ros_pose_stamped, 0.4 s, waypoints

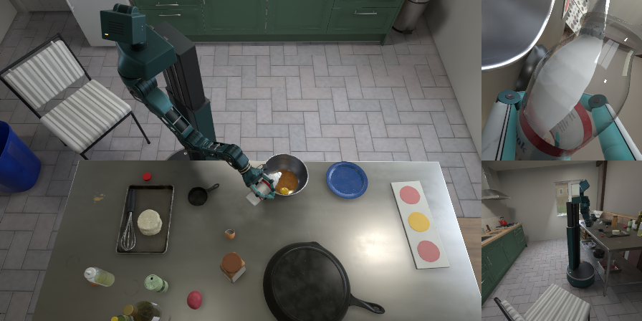R -23 685 1055, 1 99 -10, 17 10 98, 8, tips 0 -25 148, 5 3 145, -5 3 146. Base. Camera 399 979 2306, -31 -36 -88, -72 69 -2
pose: {position: {x: -0.0229, y: 0.6847, z: 1.0552}, orientation: {x: -0.066, y: -0.739, z: -0.669, w: 0.051}}
gripper: {position: 0.0077}
thumb: {thumb_x: 0.0000, thumb_y: -0.0247, thumb_z: 0.1481}
index: {index_x: 0.0048, index_y: 0.0028, index_z: 0.1453}
middle: {middle_x: -0.0054, middle_y: 0.0031, middle_z: 0.1458}
base: {forward: 0.0000, left: 0.0000, turn_left: 0.000}

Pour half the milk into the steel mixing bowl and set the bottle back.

pose: {position: {x: -0.0226, y: 0.6844, z: 1.0574}, orientation: {x: -0.054, y: -0.741, z: -0.668, w: 0.039}}
gripper: {position: 0.0156}
thumb: {thumb_x: 0.0000, thumb_y: -0.0001, thumb_z: 0.1365}
index: {index_x: -0.0209, index_y: -0.0121, index_z: 0.1225}
middle: {middle_x: 0.0215, middle_y: -0.0118, middle_z: 0.1229}
base: {forward: 0.0001, left: 0.0000, turn_left: 0.000}
